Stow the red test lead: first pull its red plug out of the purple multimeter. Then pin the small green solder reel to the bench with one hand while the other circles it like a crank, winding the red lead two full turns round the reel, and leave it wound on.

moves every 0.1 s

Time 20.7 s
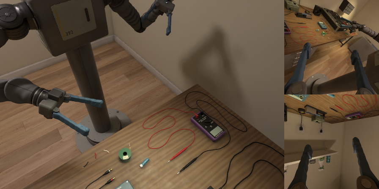C549 R460631342592533479514522597124e317603356 L517616465466533412411459519124e497660554

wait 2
R502499499501500499500
R505497498502501498500
R509494497503501496500
R513492496504501494500
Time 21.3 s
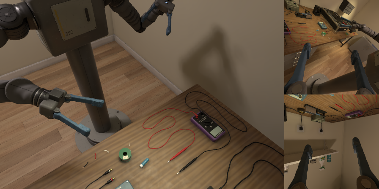C549 R461630341593532479515520597124e318603356 L517616465466533412411459519124e497660554

R516489495505501491500e511508494
R520487495506501490500e514509493
R523485495507501488500e517511492
R526483496509500487500e520515492
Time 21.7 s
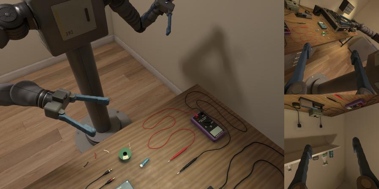C549 R468625340595522480518511598124e322607353 L517616465466533412411459519124e497660554

R528482498511499486500e522517492
R530482500512497486500e525519492
R533482503513496486500e528521492
R534483505514495486500e530522493
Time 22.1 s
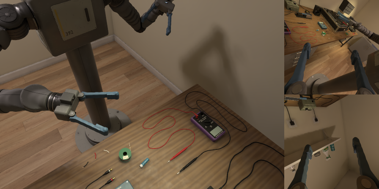C549 R478619339598509485516494599124e331612350 L517616465466533412411459519124e497660554

R535485508516494486500e533523494
R536488511517492487500e535524495
R537491514518490489500e537525497
R538495517518489491500e539526498
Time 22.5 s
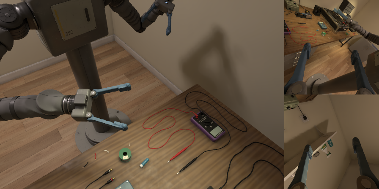C549 R491615342600495494504473596124e343620348 L517616465466533412411459519124e497660554

R539500520519488494500
R540506522519488497500
R540511523520488500500e543525504
R540516523520489502500e543524507
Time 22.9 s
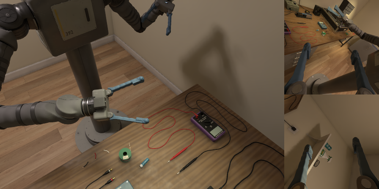C549 R505616350599489507489453587124e357629348 L517616465466533412411459519124e497660554

R541522524521490505500e544524509
R544528524522490509500e546523511
R542531522521492511500e543519512
R540534520520495513500e542516513
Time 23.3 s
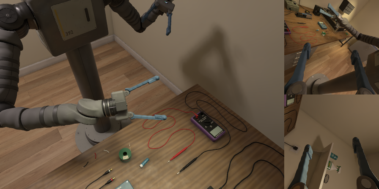C549 R519624358598494517484431571124e373637352 L517616465466533412411459519124e497660554

R539536519520497514500e540514514
R538538516520499515500e539513515
R536539513520501516500e538512516
R534539511519503517500e536511517
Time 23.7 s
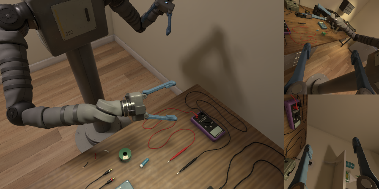C549 R533637364598506520495414551124e387643358 L517616465466533412411459519124e497660554

R532538510518505517500e534509518
R529536508517507516500e532508518
R526534507516508515500
R523532506515509513500
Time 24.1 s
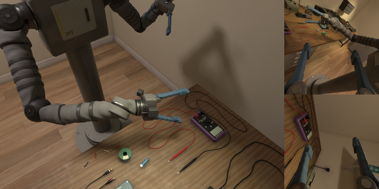C549 R544650367597521516515406531124e398646364 L517616465466533412411459519124e497660554

R520529505514509512500
R518526504512510511500
R515522502511509510500
R512519502509508508500e516503513
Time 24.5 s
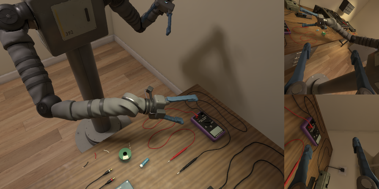C549 R550659368594531510530405514124e406648370 L517616465466533412411459519124e497660554

R509516501508507506500e512501509
R507512501506506505500
R505509501504505504500
R503505501
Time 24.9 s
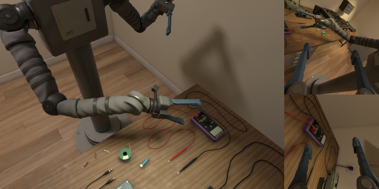C549 R553664369593537506536407503124e410649373 L517616465466533412411459519124e497660554

hold
hold
hold
L505505491501498499494
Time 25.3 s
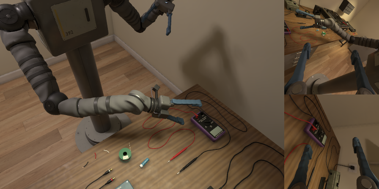C549 R553664369593537505537407502124e410649374 L517616465466533412411459519124e497660554

L511510482503496498482
L518517469505494496500
L523522461507492495468
L528526453508491494500e523495488
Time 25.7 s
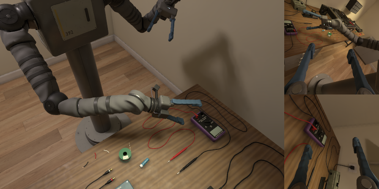C549 R553664369593537505537407503124e410649374 L523623454473540412408462511092e501659552

L530529449509490494478e526495484
L532530447509489493500e528495480
R502502500501500500460 L532530447509488493486e529494478
R508508500501500500460 L533530447509488493500e530493475
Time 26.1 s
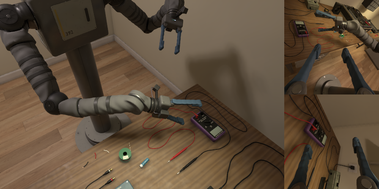C549 R554665369593537505537407502124e410649374 L534633436487551415405468496065e511657546

R515517501500500500460 L532530447509488493486e530493471
R522524502 L533530447509488493500e530493467
R525527503 L532530447509488493486e528494462
R523526502 L533530448509488493500e525495457
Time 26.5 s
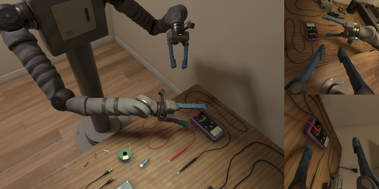C549 R561673370593537505537407502124e417648377 L545644417502560420405477480038e521654535

R519521501 L532530448509488493486e523495454
R511513500500500500460 L531532449509488493500e524489458
R505506500500500500460 L529536451509489493496e526482464
R501502500500500500460 L526539457509489493500e526478471
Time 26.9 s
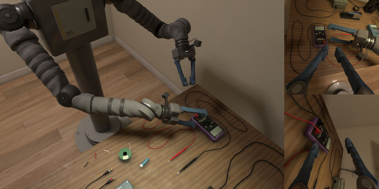C549 R565677370593537505537407502073e423646381 L555655399517568429407488466021e530651520

R500500500500500501460 L523541465508490494500e523478475
R500500500500500501460 L518539473507491494500e524473482
R500499500500500500460 L514536479506493495500e526466487
R500500500500500500474 L510530485504494496500e525464490
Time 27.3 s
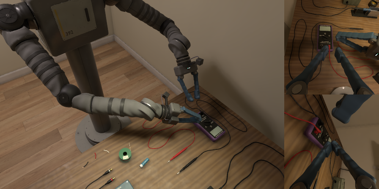C549 R565677370593537505537407502000e423645381 L561668390529572437410498456021e538641512

L508525490503495498500e521468492
L505516495502497499500e513479495
hold
hold
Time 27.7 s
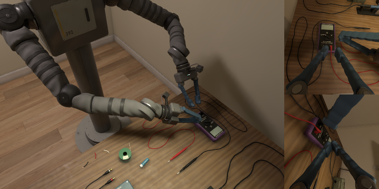C549 R565677370592538505538407502000e423645381 L563674388532573440412500453021e544633510

hold
L500500500
L501501499
L503506496
L505513491
L507521486
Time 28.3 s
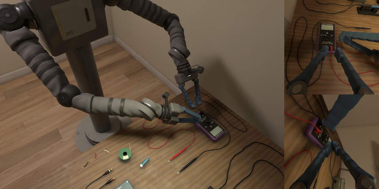C549 R565677370592538505538407502000e423645381 L564675386532573440412500453021e543634509

L508525483
L508525484
R501501500 L507522486
R505506501 L506517489
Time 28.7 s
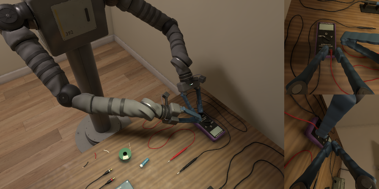C549 R565677370592538505538407502000e423645381 L566684381532573440412500453021e541638503

R510511502 L504513492500500499479
R514518503 L503508496
R515521503 L501503498
R512522502
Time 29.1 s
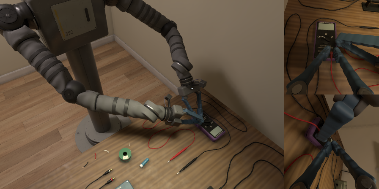C549 R569682370593538506537407502000e429643385 L567687379532573440412500453009e540639501

R509521501
R505518500
R502514500
R501509500
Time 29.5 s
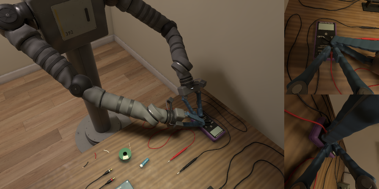C549 R572688371593537505537407502000e434641391 L568687379533573440412501453007e540639501

hold
L500498499
L499494499
L499488499
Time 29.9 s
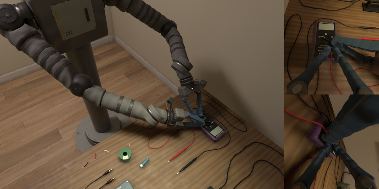C549 R572688371593537505537407502000e435641391 L568687379533573440412501452007e540639501

L499482499
L500481499
L501482500
L501487500500500501500
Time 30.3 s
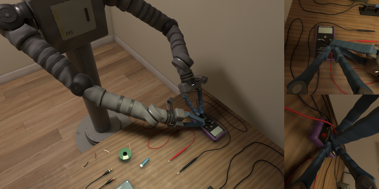C549 R572688371593537505537407502000e435641391 L567680379533573440412501453007e541637501

hold
hold
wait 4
L501502499
hold
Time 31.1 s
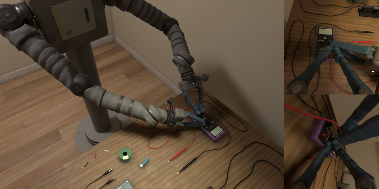C549 R572688371593537505537407503000e435641391 L567678379532573440412500453007e542636501

hold
L501501500
hold
hold
R493499498502500504500
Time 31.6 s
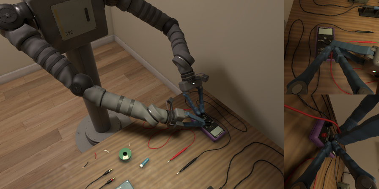C549 R572688371593537505537407502000e435641391 L567679379532573440412500453007e542636501

R486491496504499507500 L500501499
R474481492510499512500 L496500497500503500500
R465474489515500516510 L490500494500507500500
R456478486522503521508 L484501491500512500500
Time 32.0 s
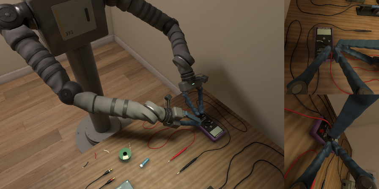C549 R563682368587549511550414491000e427640379 L566679377529573438410500457007e542636501

R449482483527506523511 L478501488500516500500
R445488482531508524500 L474501486500519500500
R443491481532509524514 L472501485500521500500
R441495481532511524500 L472502485499522500500
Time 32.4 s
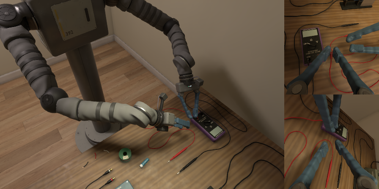C549 R545678362573565523567439458022e417634365 L557680373515573434402500479007e542635500

R440497480531514524509 L471502485499522500500
R442501481530515522500 L471503485500522500500
R447505482527515521503 L471503485500522501500
R455510485523513518500 L470504484500522501500
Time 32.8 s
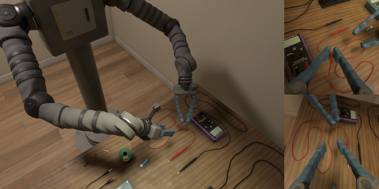C549 R525678355561571535568476431034e407631357 L547681368497573432400500505007e542634496

R463514488519511515500 L470506485500522501500
R472518491515509511500 L469507484500522500500
R480518493512507508500 L469509484500522500500
R489513497507504505500 L469510484500522500500
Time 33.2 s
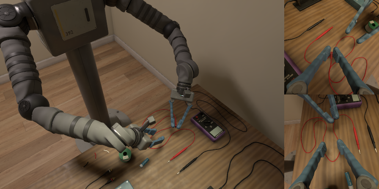C549 R516684352556572542561498421034e402632355 L536683362479573435405500531007e541634489

R495506498503502503500 L470511485500522500500
L471511486500521500500
L474511488500520500500
L477512489500518500500
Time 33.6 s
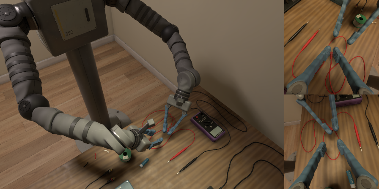C549 R515685352555572542561500420034e402632355 L526687357463573443416500554007e539633478

L479514490500516500500
L482515491500514499500
L484516493500512499500
L489514495500509499500
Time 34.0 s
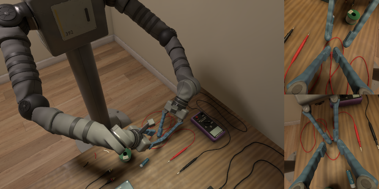C549 R515685352555572542561500420034e402632355 L519692354454573450426500567007e535633469

L492510497500506500519
L496506498
L498503499
hold
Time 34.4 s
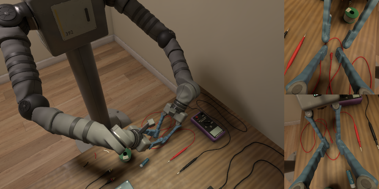C549 R515685352555572542561500421034e402632355 L518695354452573451429500570026e533634466

hold
hold
L501498501
L504491505
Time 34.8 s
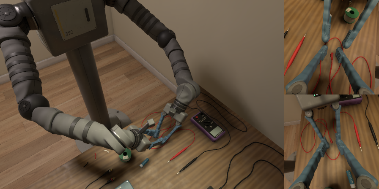C549 R515685352555572542561500421034e402632355 L518694354452573451429500570026e533634466

L508481510500500500497
L509468518498498501500
L507459526496496503500
L501454536493493506500
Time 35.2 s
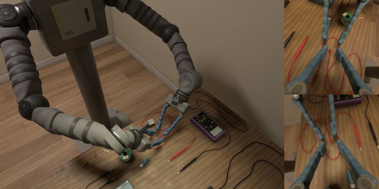C549 R515685352555572542561500421034e402632355 L521683361453571448426501568024e538631475

L496453542491491508488
L491453545489489509500
L489453546489488509495
L490456546490489509500
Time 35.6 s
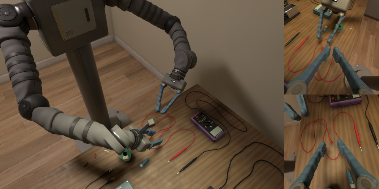C549 R515685352555572542561500421034e402632355 L518667376456560433417502556007e544632500

L492460545492491508500
L494468542495495505500
L495475538497498503493
L497482531
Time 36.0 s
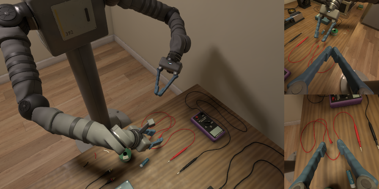C549 R515685352555572542561500421034e402632355 L516656391458553427414501551000e545629520

L498487525
L499492515
L499496507
hold
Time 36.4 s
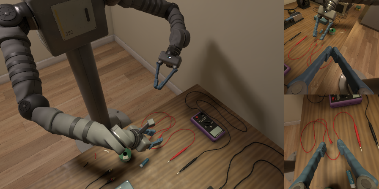C549 R515685352555572542561500421034e402632355 L516653396457553427414500551000e545626527

hold
L500500500
hold
L500499500
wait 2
R503504503500497500500
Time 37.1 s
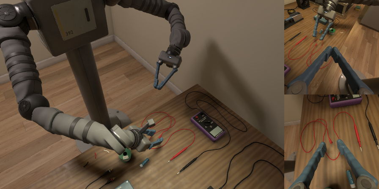C549 R515685352555572542561500421034e402632355 L516653396457553427414500551000e545626527

R505508506500494500500
R508513509500491500500
R509515510500490500500
R510517511500492500500
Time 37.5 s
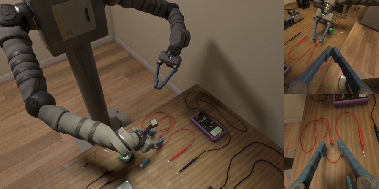C549 R517688355551572547568500426034e409631358 L516653396457553427414500551000e545625527

R511517510500495500500
R509516509
R507513506500499500466
R504508504
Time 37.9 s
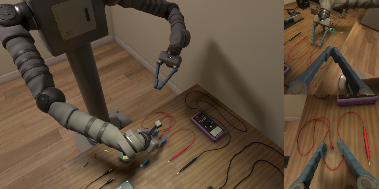C549 R521694358549572550571500430034e416631362 L516653396457553427414500551000e545625527

hold
R500501500
hold
hold
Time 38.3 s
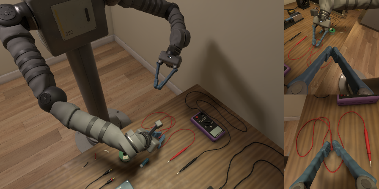C549 R521695358549572550571500430007e417631363 L516653396457553427414500551000e545626527

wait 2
R499500500499500500500
R499495501497496497500
R499489503493491493500
R499480505489483489500
